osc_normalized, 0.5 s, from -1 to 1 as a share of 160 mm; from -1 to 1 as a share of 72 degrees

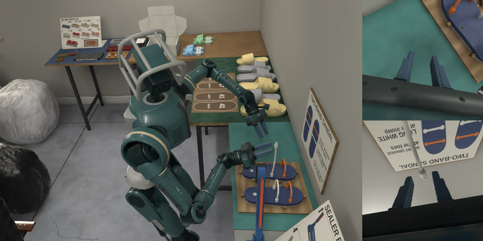R 498 57 202, 90 17 40, -17 99 -4, 36. L 470 279 95, 48 -34 -81, -58 -82 0, 30. Base. Camera 461 -937 1088, -27 76 -60, 96 27 -9

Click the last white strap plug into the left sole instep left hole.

[0.114, 0.027, -0.008, -0.006, -0.001, 0.000, 0.35, 0.000, 0.000, 0.000, 0.000, 0.000, 0.000, 0.45, 0.000, 0.000, 0.000]
